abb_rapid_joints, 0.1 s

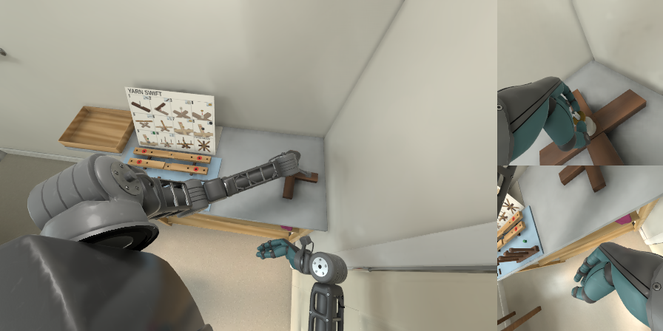R joints 14 14 -49 99 60 -88 54, 252 79 172, -87 36 -33, 46 37 -80, 10, tips 15 34 125, 21 59 125, 4 59 125, -12 60 122. L joints 10 13 -10 81 -13 -61 59, 579 316 72, 8 -9 -99, -75 -66 -1, 11, tips 17 -28 107, 18 -65 108, 6 -44 64, -10 -42 58. Torso joints 553. Base. Head 61 62. Camera 192 56 878, 23 41 -88, 87 -49 0
T_ROB_R: MoveAbsJ [13.7,14.2,-48.8,98.8,60.2,-88.3,54.4], vmax, fine, tool0;
T_ROB_R: g_MoveTo 10.0;
T_ROB_R: Set_thumb [15.1,34.4,124.6];
T_ROB_R: Set_index [20.8,59.4,125.3];
T_ROB_R: Set_middle [4.0,59.4,125.2];
T_ROB_R: Set_ring [-12.5,60.3,121.9];
T_ROB_L: MoveAbsJ [10.1,12.6,-9.9,80.9,-12.8,-61.1,58.6], vmax, fine, tool0;
T_ROB_L: g_MoveTo 11.2;
T_ROB_L: Set_thumb [17.2,-28.2,106.7];
T_ROB_L: Set_index [18.1,-64.6,107.6];
T_ROB_L: Set_middle [6.2,-44.3,64.0];
T_ROB_L: Set_ring [-9.9,-42.0,57.6];
Set_torso [553.0];
Set_base [0.0,0.0,0.0];
Set_head [60.6,61.9];

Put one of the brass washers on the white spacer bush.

T_ROB_R: Set_thumb [15.1,34.1,123.9];
T_ROB_R: Set_index [20.8,59.6,125.4];
T_ROB_R: Set_middle [4.0,59.0,124.8];
T_ROB_R: Set_ring [-12.5,60.3,122.0];
T_ROB_L: MoveAbsJ [11.0,13.7,-12.3,76.5,-12.6,-57.8,61.7], vmax, fine, tool0;
T_ROB_L: g_MoveTo 0.0;
T_ROB_L: Set_thumb [17.0,-31.1,104.8];
T_ROB_L: Set_index [18.9,-59.5,105.1];
T_ROB_L: Set_middle [6.2,-44.3,63.9];
T_ROB_L: Set_ring [-9.9,-42.0,57.5];
Set_head [60.5,61.9];
